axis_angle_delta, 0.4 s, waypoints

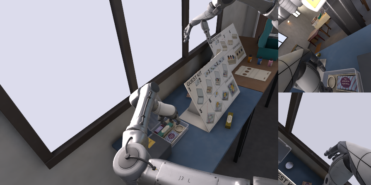R 576 -382 420, 0 0 -100, 100 0 0, 104, tips 9 -10 133, 25 112 135, 7 113 135, -11 113 131. L 572 -77 105, 3 -26 -97, 89 45 -9, 29, tips 13 -19 134, 16 -82 135, 7 -47 80, -11 -43 71. Base. Camera 234 458 780, 56 -58 -59, -78 -60 -15

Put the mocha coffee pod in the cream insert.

right position: 0.0 0.0 0.0; rotation: -0.81 -0.57 -0.12 0.1
left position: 0.5 0.3 3.0; rotation: 0.14 0.06 0.99 24.8; gripper: 3.0; thumb: 0.0 0.1 0.0; index: 0.0 0.0 0.0; middle: 0.0 0.0 0.0; ring: 0.0 0.0 -0.1
base: 0.0 0.0 0.0
